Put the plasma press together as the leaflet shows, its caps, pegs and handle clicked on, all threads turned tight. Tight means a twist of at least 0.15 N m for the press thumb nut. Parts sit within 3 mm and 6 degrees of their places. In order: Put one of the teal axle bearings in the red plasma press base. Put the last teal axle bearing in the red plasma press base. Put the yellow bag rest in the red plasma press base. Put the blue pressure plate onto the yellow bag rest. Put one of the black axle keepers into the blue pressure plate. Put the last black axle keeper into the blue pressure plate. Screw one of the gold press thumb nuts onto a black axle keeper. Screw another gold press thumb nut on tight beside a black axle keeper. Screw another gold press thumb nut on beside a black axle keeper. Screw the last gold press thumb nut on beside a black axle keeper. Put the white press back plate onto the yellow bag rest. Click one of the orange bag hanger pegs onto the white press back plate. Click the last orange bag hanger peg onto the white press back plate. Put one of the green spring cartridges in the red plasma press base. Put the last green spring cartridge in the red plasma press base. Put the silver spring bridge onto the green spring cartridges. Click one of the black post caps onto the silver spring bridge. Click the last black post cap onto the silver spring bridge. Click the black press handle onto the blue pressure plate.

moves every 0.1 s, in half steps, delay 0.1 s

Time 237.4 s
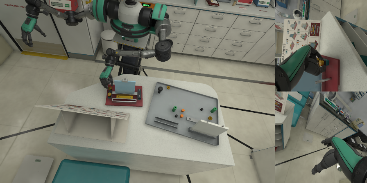C556 R343662453500600500455500411096t515488623i521606624m504606625r487607622l472604602e375670534 L461705395536583458572504569012t515473624i515436625m506456574r490459566l479461560e543642419

L514498493i499497501
L523500492i500496501e521490498
L521502488t498497500
L514502488t496497500
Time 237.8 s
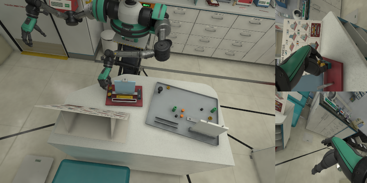C556 R343663454500600500455500411096t515488623i521606624m504606625r487607622l472604602e375670534 L460704393536583458572503569013t518474624i515435625m506456575r490459566l479461560e543641419

Lt495496500
hold
Lt496493499
L501500494
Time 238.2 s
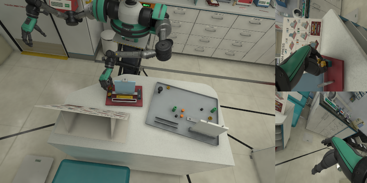C556 R343662453500600500455500411096t515488623i521606624m504606625r487607622l472604602e375670534 L462705392536583458572503569017t516477625i516434626m506456575r490459566l479461560e544641419

L504500488t497491498
L508498480
L507498474t498490498
L502498477t500490498
